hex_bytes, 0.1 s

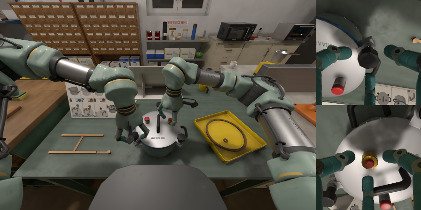R 60 395 336, -1 100 -1, -77 -1 -64, 45, tips 0 -31 147, 28 16 147, -25 14 146. L -99 386 239, 0 100 1, -73 0 -68, 54, tips 0 34 146, 28 -20 146, -33 -15 146. Base. Head 0 42. Camera 565, 0 68 74, 100 0 0

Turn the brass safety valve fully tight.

85E7DE7857FF7FF78E9498008008008008008008008008007BE8447877FF7FE71B944800800800800800800800800800800800800800800
